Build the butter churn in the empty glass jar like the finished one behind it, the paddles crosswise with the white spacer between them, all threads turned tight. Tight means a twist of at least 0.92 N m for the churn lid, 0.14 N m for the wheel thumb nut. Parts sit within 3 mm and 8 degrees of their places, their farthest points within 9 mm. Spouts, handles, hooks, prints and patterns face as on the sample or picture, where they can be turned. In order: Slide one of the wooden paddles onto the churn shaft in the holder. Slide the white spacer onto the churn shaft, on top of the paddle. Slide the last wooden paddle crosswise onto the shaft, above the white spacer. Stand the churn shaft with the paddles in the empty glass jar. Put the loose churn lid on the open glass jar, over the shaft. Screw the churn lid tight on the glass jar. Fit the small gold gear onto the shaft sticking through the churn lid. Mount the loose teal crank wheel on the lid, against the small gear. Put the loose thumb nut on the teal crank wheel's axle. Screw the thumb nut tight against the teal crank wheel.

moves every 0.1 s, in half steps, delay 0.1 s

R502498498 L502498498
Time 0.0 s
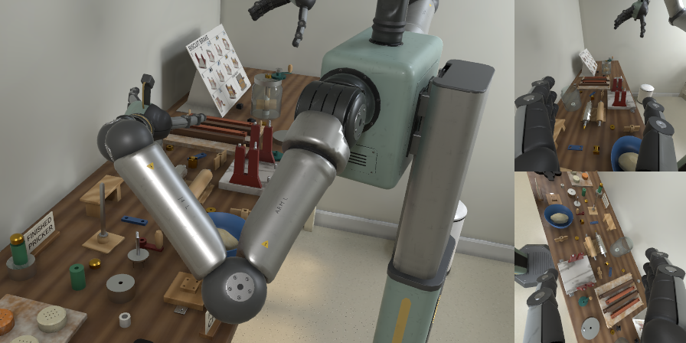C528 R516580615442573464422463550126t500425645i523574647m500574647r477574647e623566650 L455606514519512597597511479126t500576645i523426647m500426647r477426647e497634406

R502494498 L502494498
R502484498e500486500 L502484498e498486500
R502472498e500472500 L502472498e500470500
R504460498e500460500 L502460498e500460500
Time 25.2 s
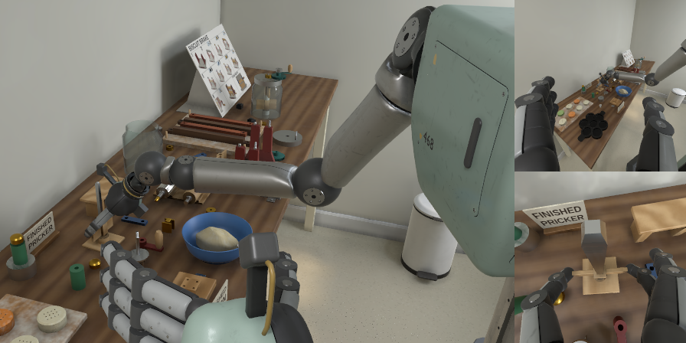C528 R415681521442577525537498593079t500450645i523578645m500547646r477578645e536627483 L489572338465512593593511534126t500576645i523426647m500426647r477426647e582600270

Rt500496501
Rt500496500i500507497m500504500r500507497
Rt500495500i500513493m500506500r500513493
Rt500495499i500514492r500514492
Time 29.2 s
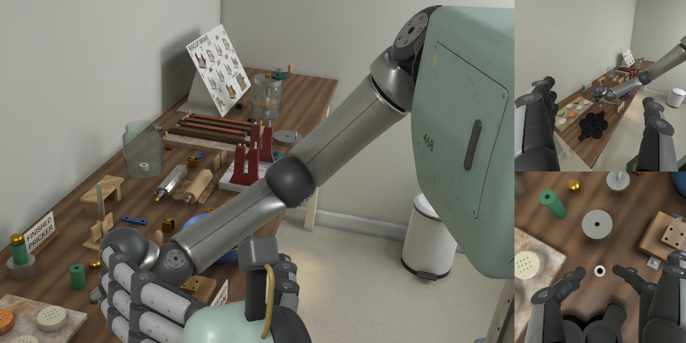C528 R442681452485586548595500531039t500469645i523599633m500526646r477599632e521621471 L489572338465512593593511534126t500576645i523426647m500426647r477426647e582600270

hold
Ri500502498
Rr500502498
R502512498i500505496
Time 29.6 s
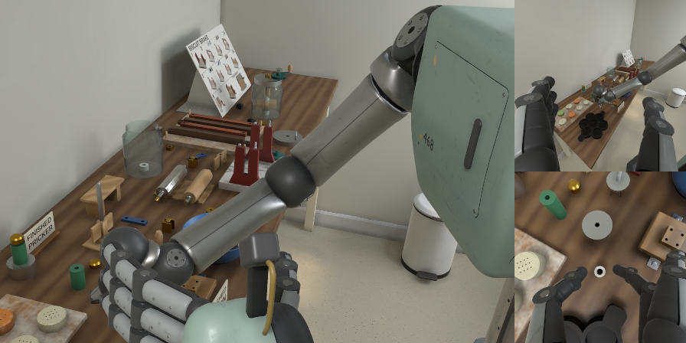C528 R442681452484586548595500531038t500471645i523598634m500527646r477598633e521621471 L489572338465512593593511534126t500576645i523426647m500426647r477426647e582600270

R500536496e506510458
R500548498r500503498
R500544498
R502532500i500502498r500504497
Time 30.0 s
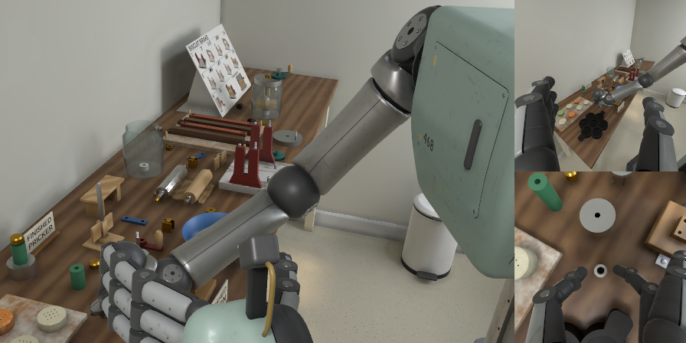C528 R441688451485587548595500531038t500471645i523601631m500527646r477596635e522623464 L489572338465512593593511534126t500576645i523426647m500426647r477426647e582600270

R502514502r500505496
hold
Ri500503498
hold
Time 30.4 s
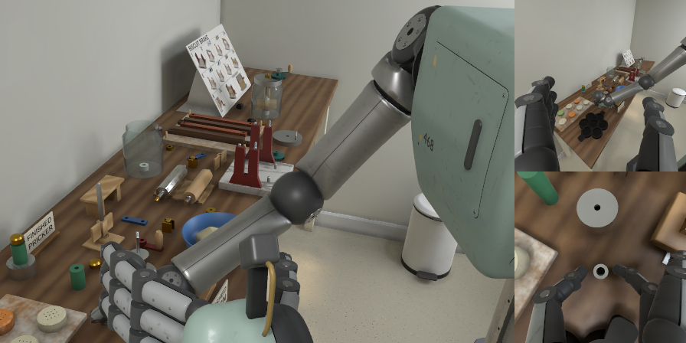C528 R441692451485586548595500531038t500471645i523600631m500527646r477602630e524624461 L489572338465512593593511534126t500576645i523426647m500426647r477426647e582600270

Rt500504500i500502498m500497500
Rt500507500m500493500
Rt500510500m500490500
Rt500512500m500488500
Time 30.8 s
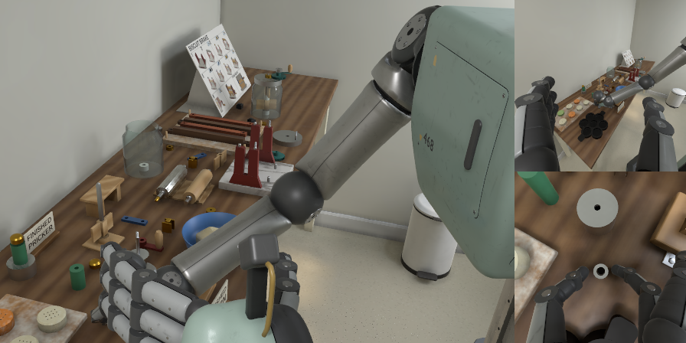C528 R441692451485586548595500531031t500475645i523603629m500523646r477603629e524624461 L489572338465512593593511534126t500576645i523426647m500426647r477426647e582600270

Rt500504499i500499501m500495499r500499501
Rt500511496i500495504m500485494r500497503
Rt500517492i500494505m500475487r500494505
Rt500522490i500494505m500469484r500493506
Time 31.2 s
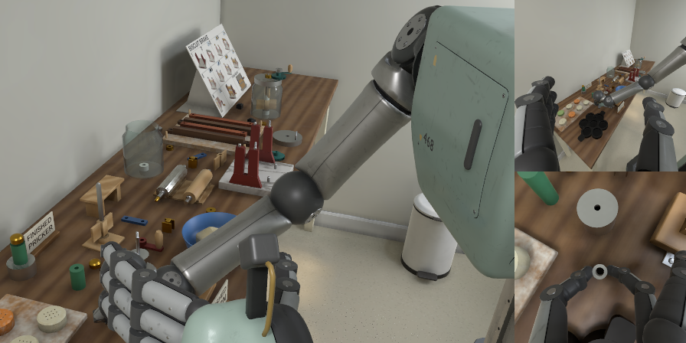C528 R441692451485586548595500531016t500482644i523600631m500515646r477601630e524624461 L489572338465512593593511534126t500576645i523426647m500426647r477426647e582600270

Ri500494505m500471485r500493505
Rt500520491i500494505r500494505
Ri500493505r500493505
Ri500493504r500493504
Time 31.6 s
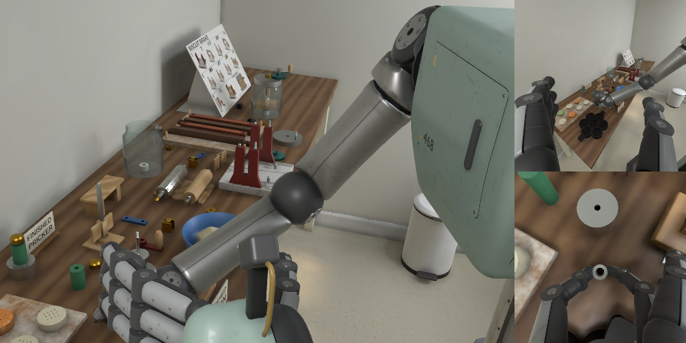C528 R441692451485586548595500531014t500483644i523595636m500515645r477594636e524624461 L489572338465512593593511534126t500576645i523426647m500426647r477426647e582600270

Ri500494504
Ri500494504r500495503
Ri500493504r500493504
Ri500496502r500493504
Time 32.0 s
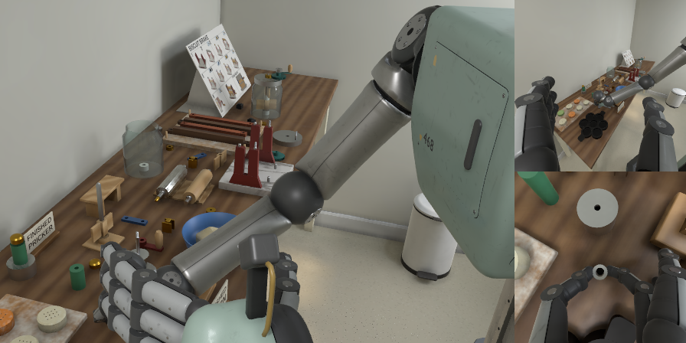C528 R441692451485586548595500531014t500483644i523587641m500515645r477587641e524624461 L489572338465512593593511534126t500576645i523426647m500426647r477426647e582600270

R502482504
R501454508i500498501r500496502e484486519
R498430520498494500500
R495416534498482500500i500497501r500498501
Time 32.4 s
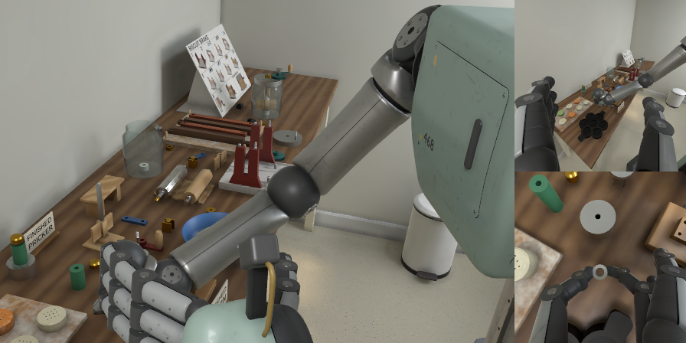C528 R441686452484587548595500531014t500483644i523583643m500515645r477581644e522623464 L489572338465512593593511534126t500576645i523426647m500426647r477426647e582600270

R494408546500474500500
R493410550500474498500
R491410549500474498500i500498501
R491412549500472500500
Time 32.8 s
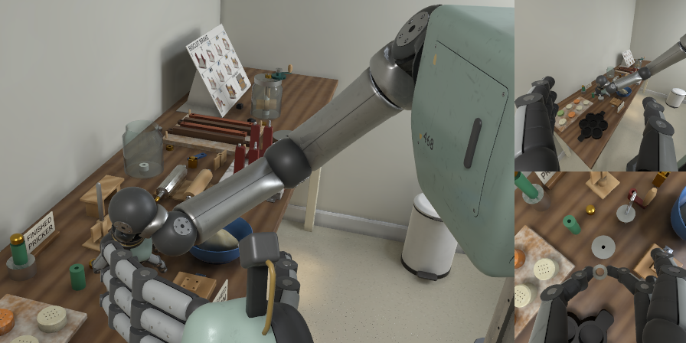C528 R439665462476587544587500549014t500483644i523580644m500515645r477579645e520617482 L489572338465512593593511534126t500576645i523426647m500426647r477426647e582600270

R489418557500472500500
R483428569500474500500
R478446580498474500500
R475474590498474500500
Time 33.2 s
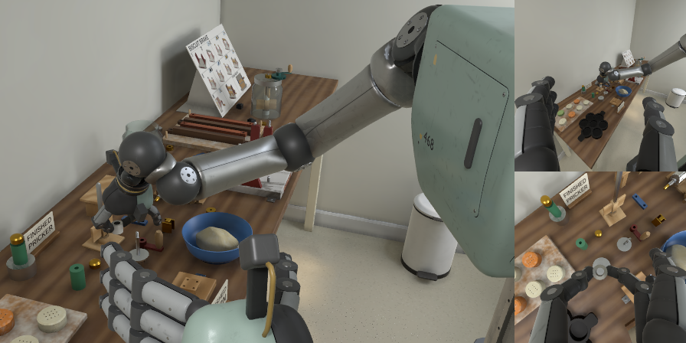C528 R435648475467587537575500566014t500483644i523578645m500515645r477579645e523614495 L489572338465512593593511534126t500576645i523426647m500426647r477426647e582600270

R475492596500474500500
R473498600502476502500
R472498602502476502500
R472498602502474500500
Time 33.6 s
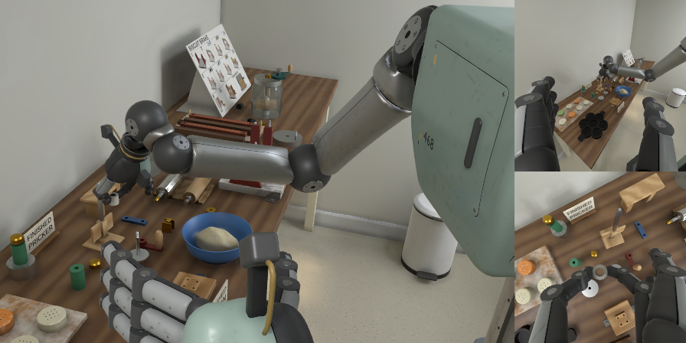C528 R430646494461587531563501578014t500483644i523578645m500515645r477579645e531623488 L489572338465512593593511534126t500576645i523426647m500426647r477426647e582600270

R475500594502474500500e487512443
R481500573502480502500
R488500547500488502500
R494498520
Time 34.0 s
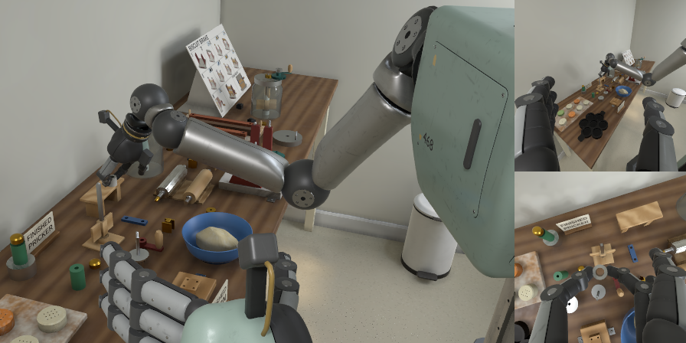C528 R425647514457587524548500588014t500483644i523578645m500515645r477579645e529625477 L489572338465512593593511534126t500576645i523426647m500426647r477426647e582600270

hold
R502498500
hold
R495500506502500500500
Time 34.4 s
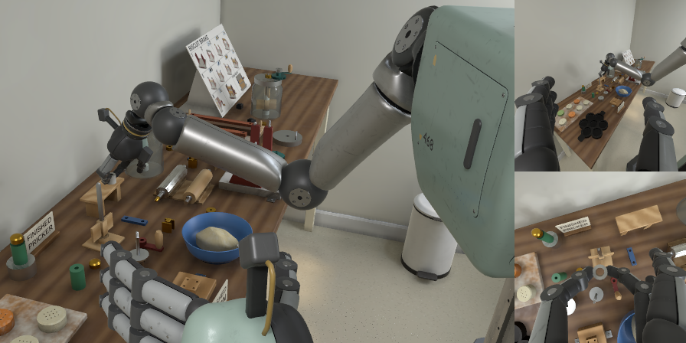C528 R424647516456587523546500589014t500483644i523578645m500515645r477579645e528625476 L489572338465512593593511534126t500576645i523426647m500426647r477426647e582600270

R481500512506500501500
R468502517508500501500
R460504520508500501500
R468508517508500503500
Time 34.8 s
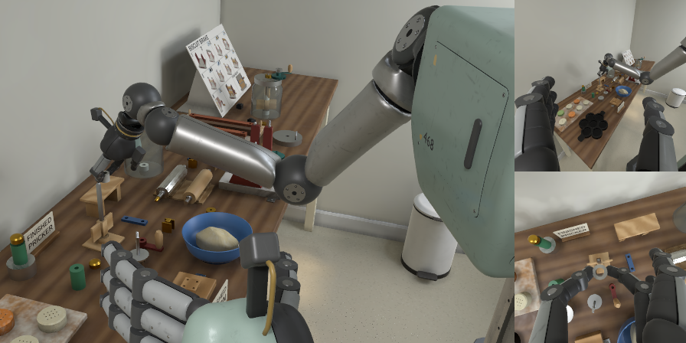C528 R420647518456586526546497589014t500483644i523578645m500515645r477579645e525623476 L489572338465512593593511534126t500576645i523426647m500426647r477426647e582600270

R487512507504500502500
R500516500
R502514500
R502520502
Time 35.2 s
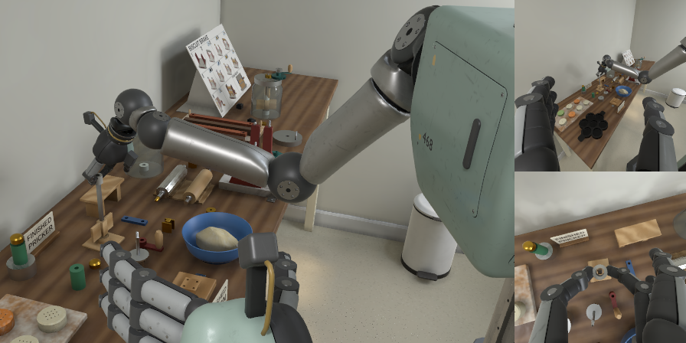C528 R415650520455585529546495589014t500483644i523578645m500515645r477579645e522621475 L489572338465512593593511534126t500576645i523426647m500426647r477426647e582600270

R500526502
R500536502
R500550502
R502558502
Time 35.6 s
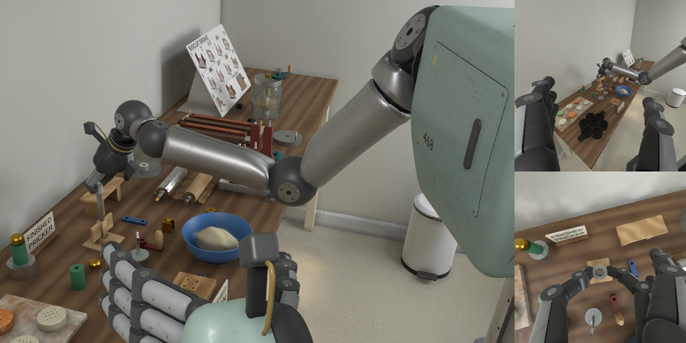C528 R415658521455585528546495589014t500483644i523578645m500515645r477579645e523622473 L489572338465512593593511534126t500576645i523426647m500426647r477426647e582600270

R504562500
R504558500
R504554502
R502540500
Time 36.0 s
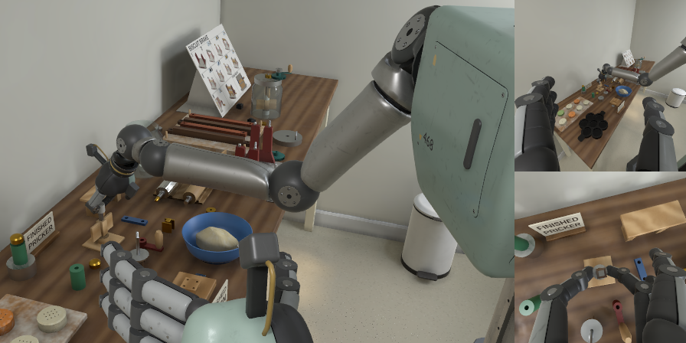C528 R415671521455585528546495589014t500483644i523578645m500515645r477579645e523623470 L489572338465512593593511534126t500576645i523426647m500426647r477426647e582600270

R502522500
R502508500
hold
hold
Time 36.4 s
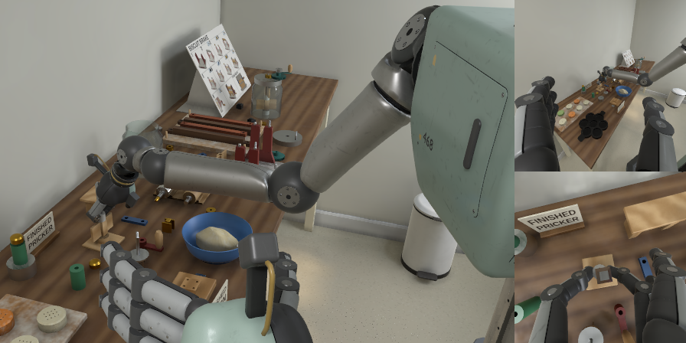C528 R415676520455585528546495589014t500483644i523578645m500515645r477579645e523623469 L489572338465512593593511534126t500576645i523426647m500426647r477426647e582600270

hold
Rt500510496m500485494
Rt500501500m500499500
Rt500499500m500501500
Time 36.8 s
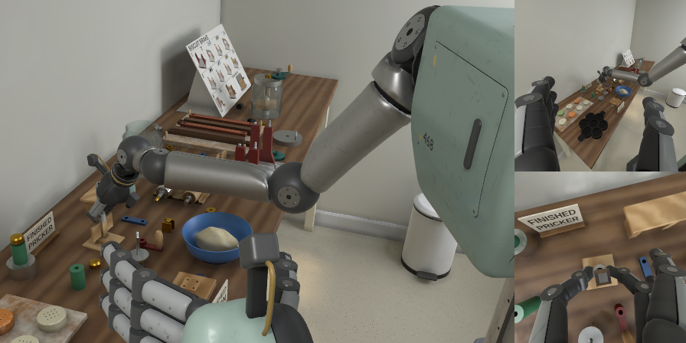C528 R415676520455585528546495589015t500483644i523578645m500515645r477579645e523623469 L489572338465512593593511534126t500576645i523426647m500426647r477426647e582600270

hold
Rt500499499m500500499
R502500502t500499500
Rt500495500i500502499m500504500r500502499
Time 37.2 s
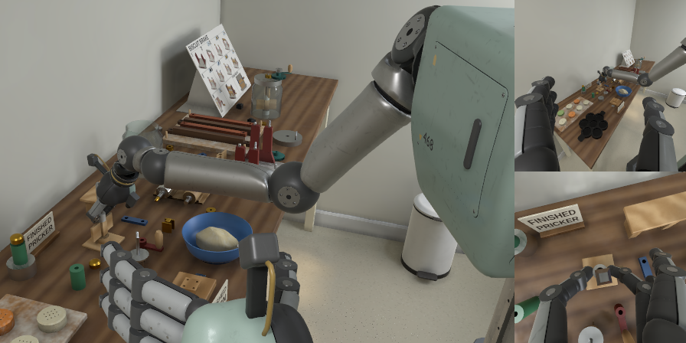C528 R415676520455585528546495589019t500481644i523578645m500517646r477579645e523623469 L489572338465512593593511534126t500576645i523426647m500426647r477426647e582600270

Rt500491500i500513493m500509500r500512493
Rt500491501i500516490m500509501r500517490
Rt500494501i500517489m500506501r500517489
Ri500513491r500512491
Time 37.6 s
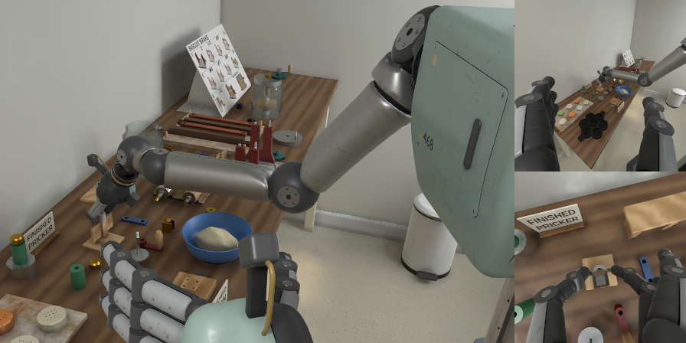C528 R415676521455585528546495589033t500474644i523590639m500525646r477591638e523623469 L489572338465512593593511534126t500576645i523426647m500426647r477426647e582600270

Rt500499500i500510493
Ri500506495r500506494
Rr500507494
Ri500501499
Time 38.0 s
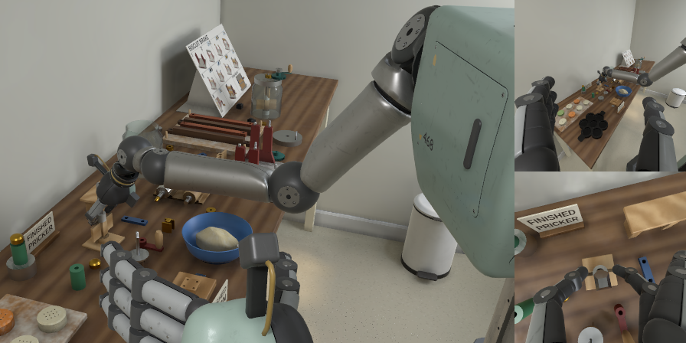C528 R415676521455585528546495589036t500472645i523601631m500526646r477597634e523623469 L489572338465512593593511534126t500576645i523426647m500426647r477426647e582600270

Ri500504496r500504496
R502482500i500504496r500502498
R502456500e501498512
R502430502i500502498
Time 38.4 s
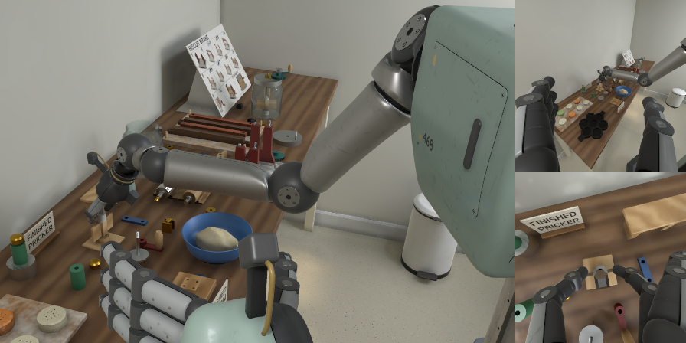C528 R415673520455585528546495589036t500472645i523600632m500526646r477602630e523623469 L489572338465512593593511534126t500576645i523426647m500426647r477426647e582600270

R504416502
R504408500
R502402500
R502410502
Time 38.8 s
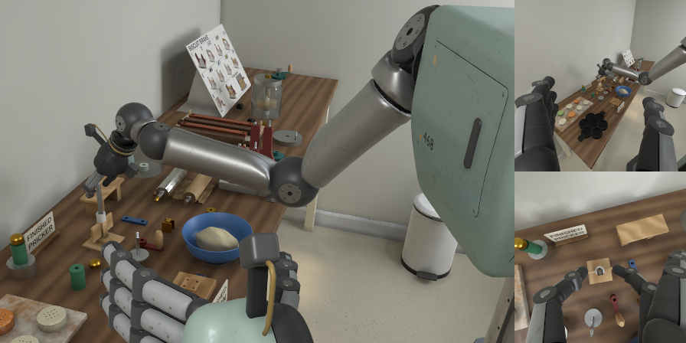C528 R415657521455584529546495589036t500472645i523599632m500526646r477602629e523622473 L489572338465512593593511534126t500576645i523426647m500426647r477426647e582600270

R502428502
R502452502
R502482502
R502494500
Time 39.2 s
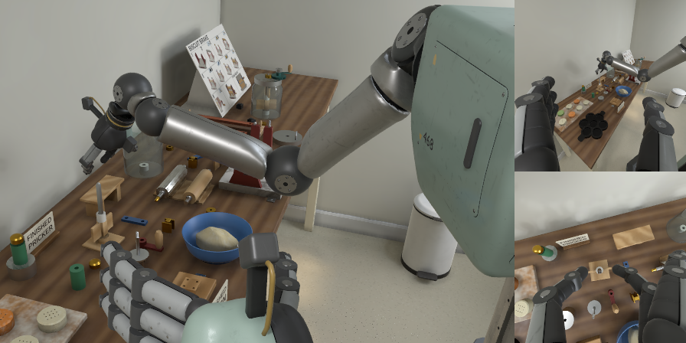C528 R415641521455585529546495589036t500472645i523599632m500526646r477602629e521619478 L489572338465512593593511534126t500576645i523426647m500426647r477426647e582600270

hold
hold
B500499500
B498494500
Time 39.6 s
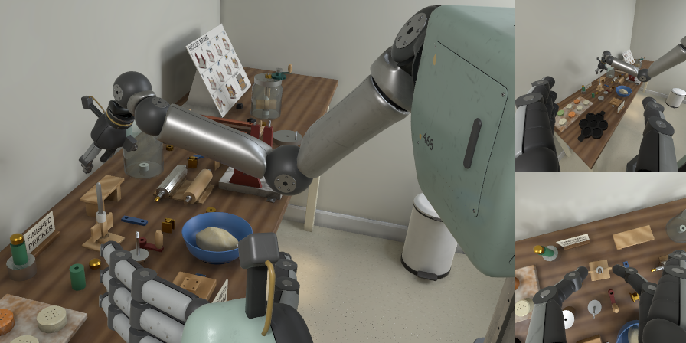C528 R415641521455585529546495589036t500472645i523599632m500526646r477602629e521619479 L489572338465512593593511534126t500576645i523426647m500426647r477426647e582600270

B495487500
B492479500
B490473500
B488466500
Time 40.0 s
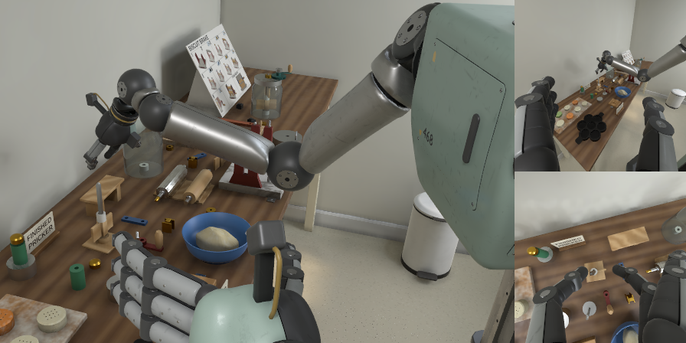C528 R417641527455585529546494589036t500472645i523599632m500526646r477602629e522619484 L491572344465512593593511534126t500576645i523426647m500426647r477426647e584600275

B485460500
B483456500
B482451500
B481446500
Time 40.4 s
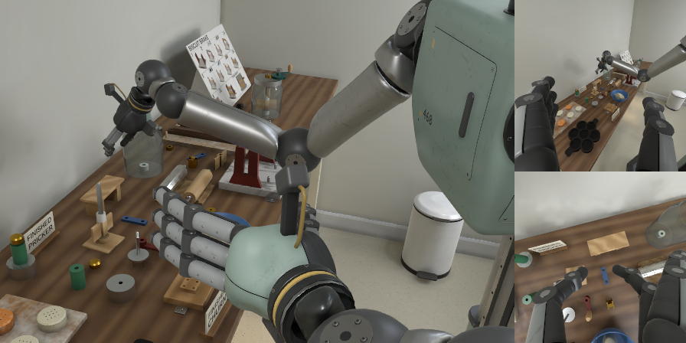C528 R421641543455585529546495589036t500472645i523599632m500526646r477602629e527619501 L496572361465512593593511534126t500576645i523426647m500426647r477426647e589600293

B479443500
B478440500
B477438500
B476435500
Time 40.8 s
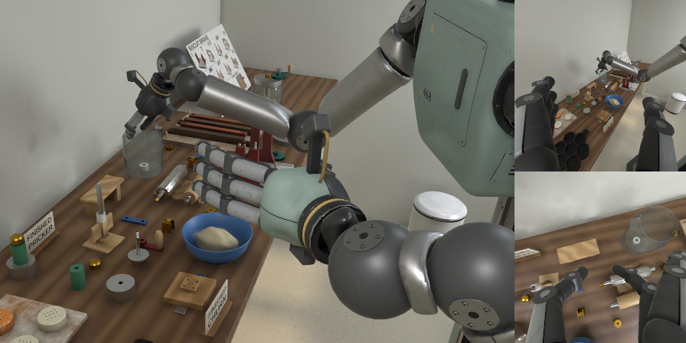C528 R430641573455585529546495589036t500472645i523599632m500526646r477602629e535619527 L504572390465512593593511534126t500576645i523426647m500426647r477426647e596600318

B475433500
B476435500
R502500502 B475435499
B476436499
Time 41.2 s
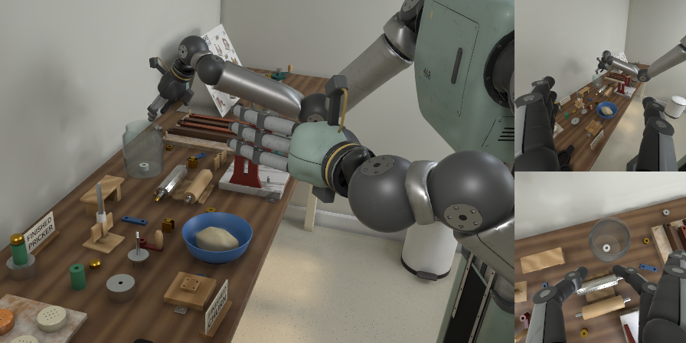C528 R438641603455585529546495589036t500472645i523599632m500526646r477602629e543619557 L513572421465512593593511534126t500576645i523426647m500426647r477426647e605600348

B477437500
B478439500
B479444500
B480447500
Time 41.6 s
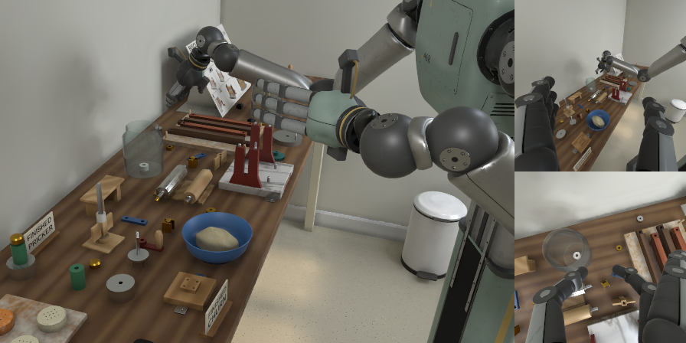C528 R446641631455585529546495589036t500472645i523599632m500526646r477602629e551619586 L521572449465512593593511534126t500576645i523426647m500426647r477426647e612600377

B482452500
B485458500
B487463500
B489469500
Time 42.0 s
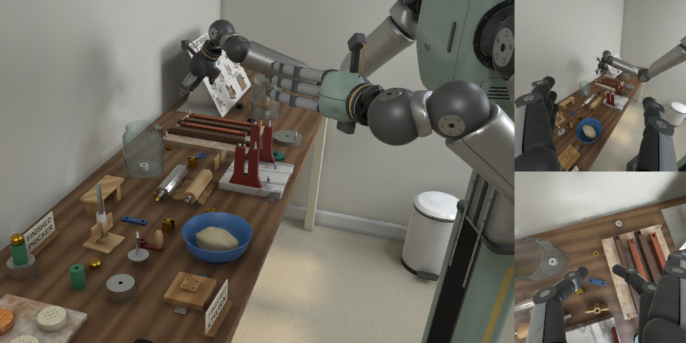C528 R452641651455585528546495589036t500472645i523599632m500526646r477602629e558619608 L526572469465512593593511534126t500576645i523426647m500426647r477426647e619600399

B491475500
B493482500
B495488500
hold
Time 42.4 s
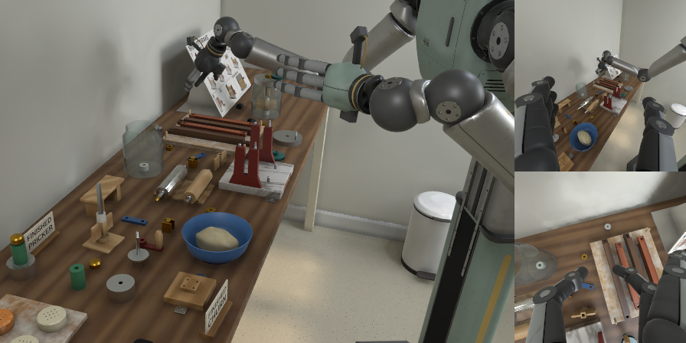C528 R455642663455585528546495589036t500472645i523599632m500526646r477602629e561619620 L530572481465512593593511534126t500576645i523426647m500426647r477426647e622600411

hold
hold
hold
hold
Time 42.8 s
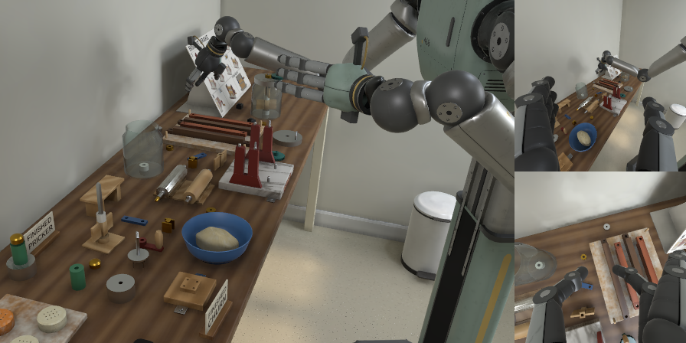C528 R455641663455585529546495589036t500472645i523599632m500526646r477602629e561619621 L530572480465512593593511534126t500576645i523426647m500426647r477426647e623600412

hold
R512512497500482498500
R519524486500464496500
R526534478501452494500
